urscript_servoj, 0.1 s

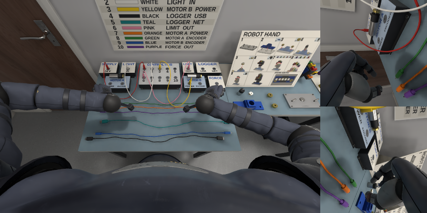R joints 30 45 -68 116 -11 -103 47, 451 -298 82, 1 -70 -72, 100 -3 3, 10, tips 15 29 124, 15 65 125, 6 43 74, -10 40 66, -21 39 60. L joints 68 46 -114 116 11 -100 77, 458 313 82, 1 68 -73, -100 -4 -6, 11, tips 15 -29 124, 15 -65 125, 6 -44 74, -10 -40 66, -21 -39 60. Torso joints 776. Base. Head 0 63. Camera 114 0 667, 45 0 -89, 0 -100 0
servoj([0.5202, 0.7797, -1.1851, 2.0264, -0.1841, -1.7899, 0.8178]) # right
rq_move(229) # right
set_thumb([0.015, 0.029, 0.124]) # right
set_index([0.015, 0.065, 0.125]) # right
set_middle([0.006, 0.043, 0.074]) # right
set_ring([-0.010, 0.040, 0.066]) # right
set_little([-0.021, 0.039, 0.060]) # right
servoj([1.1920, 0.8105, -1.9920, 2.0185, 0.1957, -1.7392, 1.3405]) # left
rq_move(227) # left
set_thumb([0.015, -0.029, 0.124]) # left
set_index([0.015, -0.065, 0.125]) # left
set_middle([0.006, -0.044, 0.074]) # left
set_ring([-0.010, -0.040, 0.066]) # left
set_little([-0.021, -0.039, 0.060]) # left
set_torso([0.776])
set_base([0.000, 0.000, 0.0000])
set_head([-0.0005, 1.1009])

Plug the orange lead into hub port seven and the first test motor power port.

servoj([0.4983, 0.7958, -1.1946, 2.0229, -0.2032, -1.7760, 0.8338]) # right
set_middle([0.007, 0.043, 0.074]) # right
servoj([1.1787, 0.8528, -2.0289, 2.0302, 0.1540, -1.7156, 1.3159]) # left
set_middle([0.007, -0.044, 0.074]) # left
set_little([-0.021, -0.039, 0.059]) # left
set_base([0.000, 0.000, -0.0002])
